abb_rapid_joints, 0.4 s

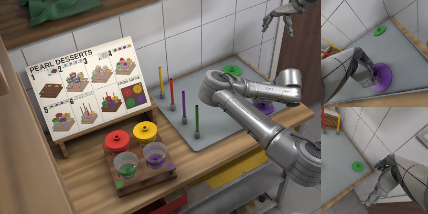R joints 74 68 -41 86 -97 80 -167, 674 -273 246, 0 0 -100, 94 34 0, 104, tips 9 -10 133, 25 112 135, 6 113 135, -11 113 131. L joints 95 26 -94 123 55 -92 131, 531 -72 28, 0 0 -100, -98 -18 0, 9, tips 15 -30 134, 17 -64 135, 7 -47 77, -11 -43 69. Torso joints 575. Base. Camera -228 864 1112, 64 -36 -68, -55 -83 -8
T_ROB_R: MoveAbsJ [73.8,68.2,-40.9,85.9,-96.8,80.0,-166.9], vmax, fine, tool0;
T_ROB_R: g_MoveTo 103.7;
T_ROB_R: Set_thumb [8.8,-10.0,133.1];
T_ROB_R: Set_index [24.9,112.2,134.9];
T_ROB_R: Set_middle [6.5,112.7,135.3];
T_ROB_R: Set_ring [-11.4,113.1,131.3];
T_ROB_L: MoveAbsJ [95.0,26.5,-94.0,123.2,55.4,-92.4,130.6], vmax, fine, tool0;
T_ROB_L: g_MoveTo 9.0;
T_ROB_L: Set_thumb [15.3,-30.3,133.9];
T_ROB_L: Set_index [17.2,-63.9,135.1];
T_ROB_L: Set_middle [6.9,-47.1,77.5];
T_ROB_L: Set_ring [-10.7,-43.3,69.2];
Set_torso [575.5];
Set_base [0.0,0.0,0.0];

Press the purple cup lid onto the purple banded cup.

T_ROB_R: MoveAbsJ [73.8,68.3,-40.9,86.0,-96.9,80.0,-166.8], vmax, fine, tool0;
T_ROB_R: Set_middle [6.5,112.7,135.4];
T_ROB_R: Set_ring [-11.4,113.0,131.4];
T_ROB_L: MoveAbsJ [98.3,29.0,-89.8,124.8,60.9,-94.0,129.1], vmax, fine, tool0;
T_ROB_L: g_MoveTo 0.0;
T_ROB_L: Set_thumb [16.1,-44.6,130.0];
T_ROB_L: Set_index [19.2,-49.9,131.1];
T_ROB_L: Set_middle [7.0,-47.1,73.7];
T_ROB_L: Set_ring [-10.7,-43.3,64.4];
Set_base [0.0,0.1,0.0];
